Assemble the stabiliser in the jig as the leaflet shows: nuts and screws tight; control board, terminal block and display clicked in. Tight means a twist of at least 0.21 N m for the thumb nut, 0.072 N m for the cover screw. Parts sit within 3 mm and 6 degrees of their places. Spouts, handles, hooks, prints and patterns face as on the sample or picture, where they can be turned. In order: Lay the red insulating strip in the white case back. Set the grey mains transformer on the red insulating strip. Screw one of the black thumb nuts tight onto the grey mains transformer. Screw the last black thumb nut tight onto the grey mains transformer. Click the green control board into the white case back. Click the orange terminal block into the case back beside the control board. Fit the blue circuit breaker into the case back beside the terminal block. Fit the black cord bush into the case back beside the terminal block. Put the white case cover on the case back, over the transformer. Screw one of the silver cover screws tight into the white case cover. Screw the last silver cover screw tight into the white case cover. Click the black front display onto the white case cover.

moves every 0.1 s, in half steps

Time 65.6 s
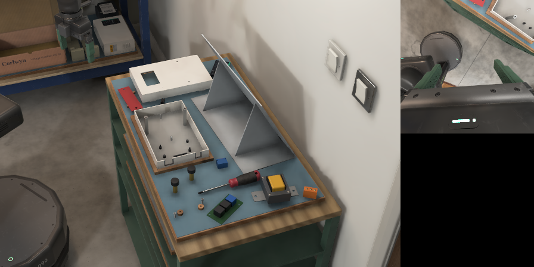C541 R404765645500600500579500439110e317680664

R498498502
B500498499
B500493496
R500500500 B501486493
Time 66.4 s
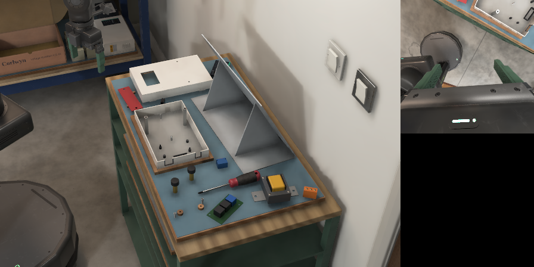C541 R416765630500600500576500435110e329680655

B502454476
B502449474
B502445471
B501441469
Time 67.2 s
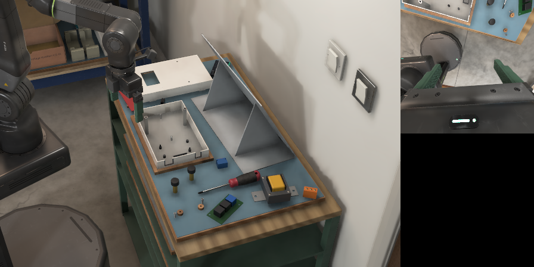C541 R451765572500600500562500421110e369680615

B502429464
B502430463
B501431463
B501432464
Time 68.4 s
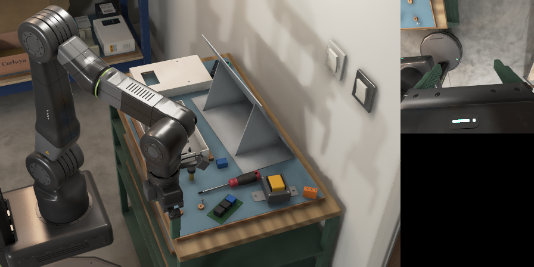C541 R480765476500600500537500407110e414680539

B501471484
B501478488
B501484492
B501491496
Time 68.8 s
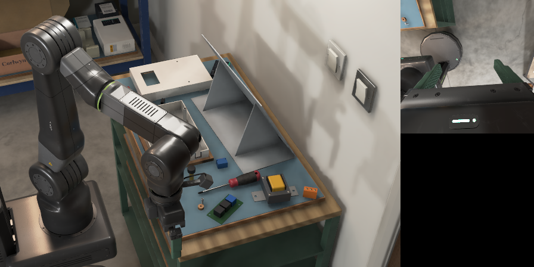C541 R481765465500600500534500406110e418680528

hold
hold
hold
hold
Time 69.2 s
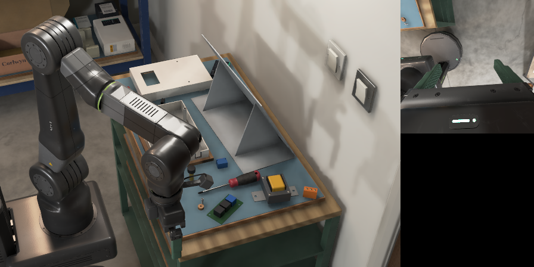C541 R481765465500600500534500406110e418680528

hold
E512501
E537503
E570505
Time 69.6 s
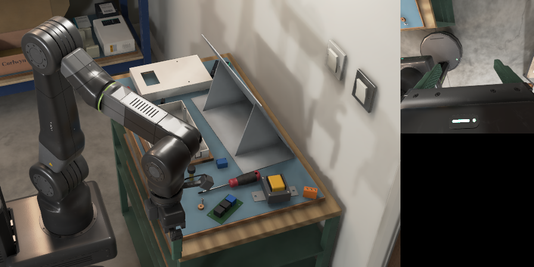C541 R481765465500600500534500406110e419680528

E602508
E626509
E639510
E640510
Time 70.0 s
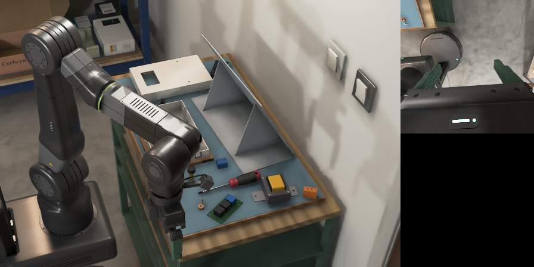C541 R481765465500600500534500406110e419680528

E628510
E604508
E570505
hold
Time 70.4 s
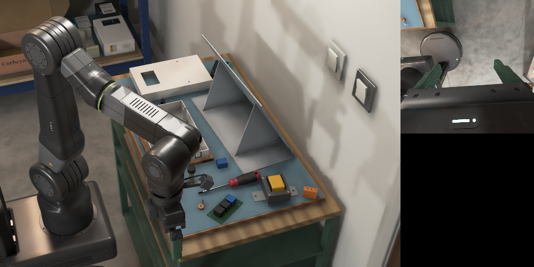C541 R481765465500600500534500406110e419680528

hold
hold
hold
hold
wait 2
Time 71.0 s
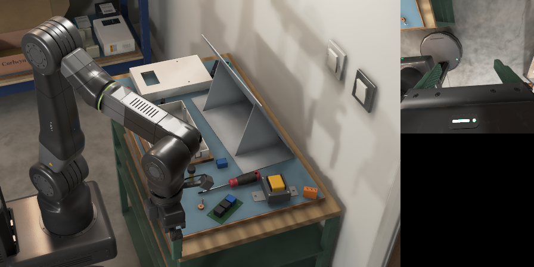C541 R481765465500600500534500406110e419680528

R500478510500496500460
R504460522500490500460
R516468555500474500460
R527484587500456500500
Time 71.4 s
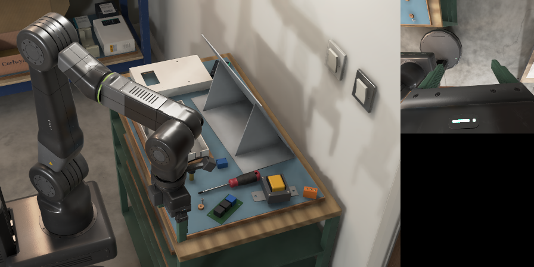C541 R484759473500600500547500412088e416679530

R532494602500448500460
R531498606500446500478
R533500608501446498500
R533500608501446498500
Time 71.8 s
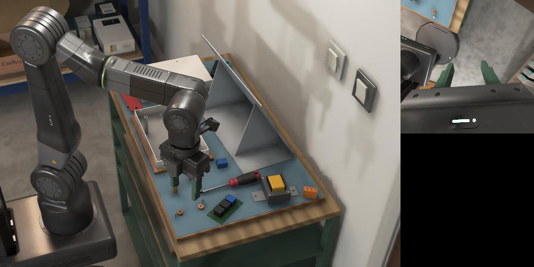C541 R490759494500600500576500435055e410678535

R534500606500446500500
R534500606502446501500
R534500606503446499500
R534500606501444498500
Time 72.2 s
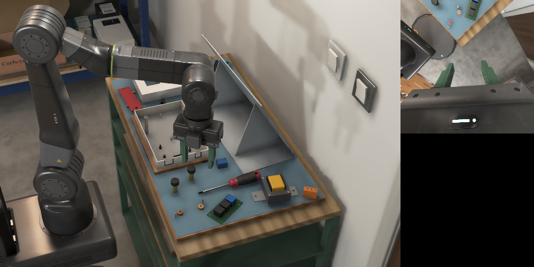C541 R499759520500600500597500476055e410678537

R533500608500444500500
R533500608502446501500
R534500606503446499500
R534500606503446499500
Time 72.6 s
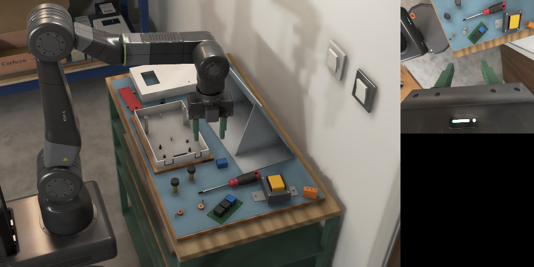C541 R506759544500600500598500518055e415679539

R535500607501446498500
R535500607501446498500
R534500606502446501500
R534500606502444501500
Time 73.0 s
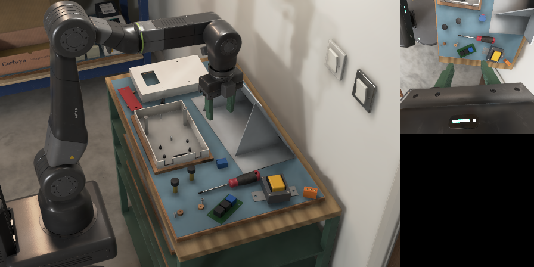C541 R513759564500600499585501552055e425680545

R534500606501444498500
R532500605501446498500
R533500603502446501500
R535500604502446501500
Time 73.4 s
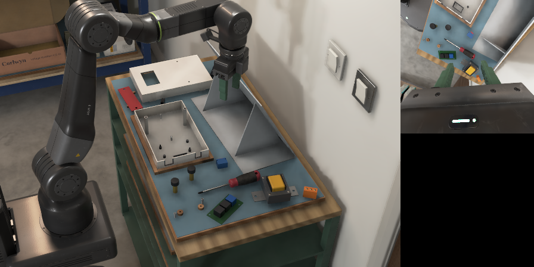C541 R521759588500600499556501583055e436684556

R533500603503446499500
R530500604501446498500
R530498604501448498500
R532498605502448501500
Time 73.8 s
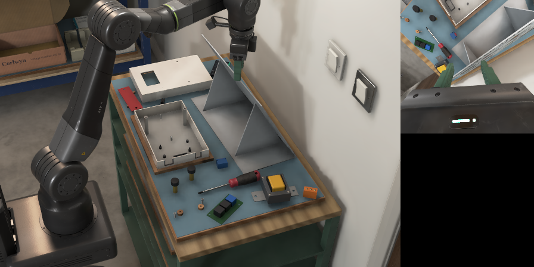C541 R529759615500600499512501599055e446692569

R533500603502446501500
R532502602501446498500
R529502598501448498500
R526510589502452501500
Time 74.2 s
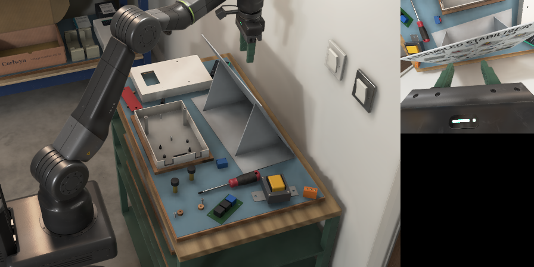C541 R536760638500600499471501596055e457705585

R517534556502470501500
R507552522501488498500
R502540501
R499522497
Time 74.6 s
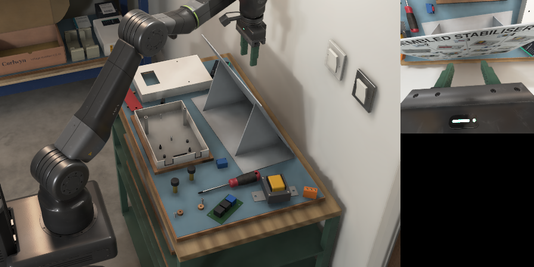C541 R538769643500600500462500592055e461712591

R499512497
R499506497
hold
hold
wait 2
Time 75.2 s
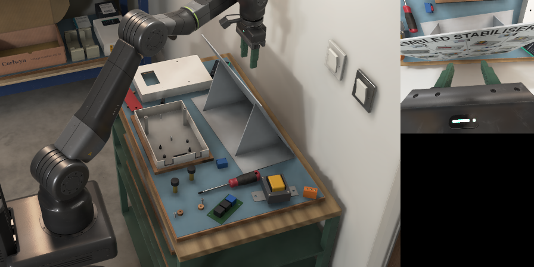C541 R538770643500600500462500593055e461712591

hold
R496496495
hold
hold
hold
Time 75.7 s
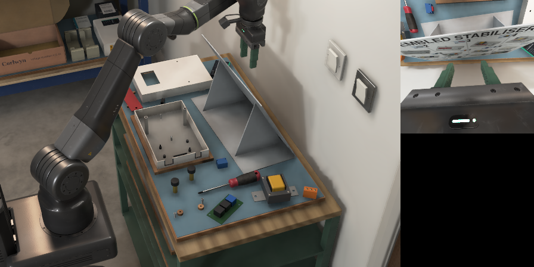C541 R538770643500600500462500593055e461711591

R491478499500502500503
R480460501500508500500
R445464509500524500500
R413482517500540500500
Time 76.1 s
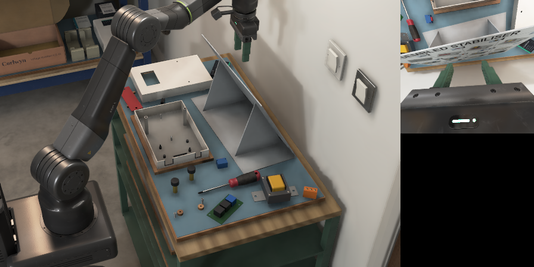C541 R530764645500600500475500597058e457708590

R396492523501546498500
R394496524501548498500
R392498523502550501500
R393498521502550501500
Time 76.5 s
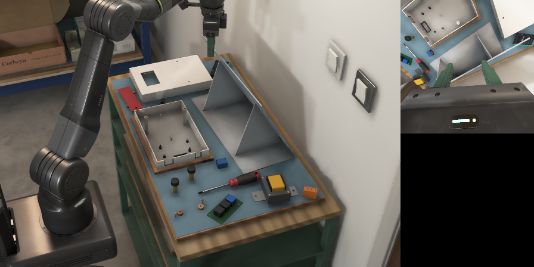C541 R506764650500600500512500599058e441697586

R393498521500548500500
R394498524500548500500
R394498524502550501500
R393498521501550503500
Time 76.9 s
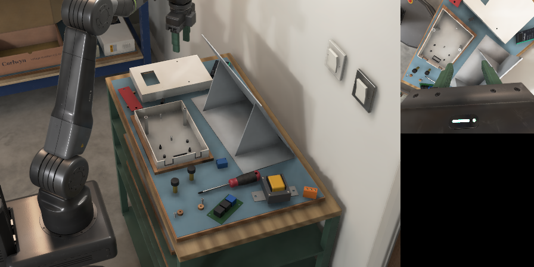C541 R482764656501600500548499588058e429691583

R393498521499550502500
R394498524500550500500
R394498524502548501500
R396502521502548501500
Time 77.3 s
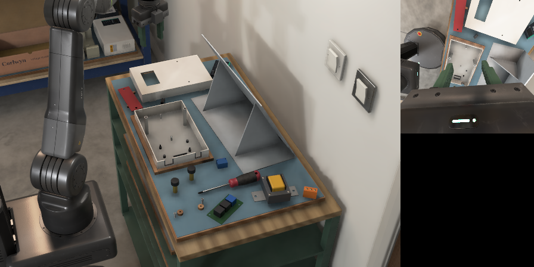C541 R459764662501600500577499564058e419688580

R409520520500544500500
R427542515500534500500
R453560509501522503500
R479570502501512503500
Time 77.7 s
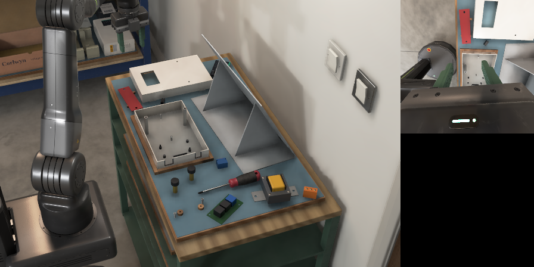C541 R445774665500600500590500545058e413688581

R493576500
R498576499
R499576497
R501576498
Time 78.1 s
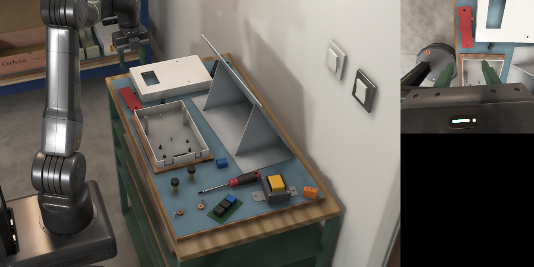C541 R444792665500600500590500544058e414691587

R501576498
R499578497
R499576497
R501574498
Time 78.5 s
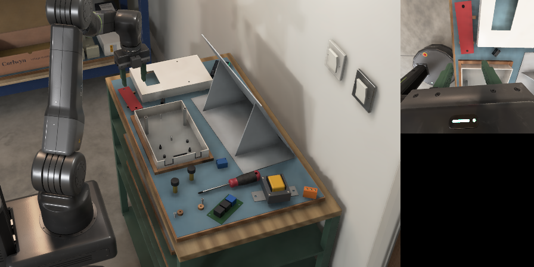C541 R444810665500600500590500544058e415696595

R499572497
R499564497
R499544497
R501522498
